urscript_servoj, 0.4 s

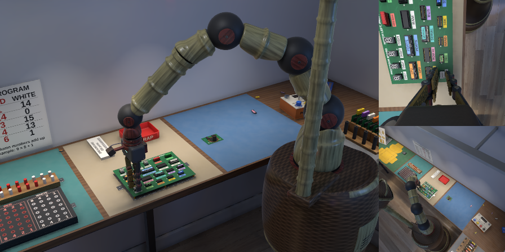R joints -43 29 30 79 0 41 148, 498 431 42, 0 0 -100, -96 27 0, 21. Torso joints 248. Base. Camera -521 1213 990, 60 -63 -49, -73 -69 -1
servoj([-0.7454, 0.5124, 0.5170, 1.3826, -0.0040, 0.7213, 2.5903])
rq_move(215)
set_torso([0.248])
set_base([0.000, 0.000, 0.0000])

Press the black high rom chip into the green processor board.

servoj([-0.6783, 0.3752, 0.5178, 1.4849, -0.0027, 0.7540, 2.4443])
rq_move(203)
set_base([0.000, 0.000, 0.0002])
